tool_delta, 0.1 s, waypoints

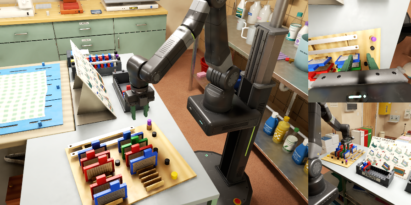R -43 654 853, 0 100 1, 91 0 42, 42. Base. Camera 1630, 2 57 82, 100 -3 0

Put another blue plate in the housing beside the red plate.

R461490500500499498500 B500501499
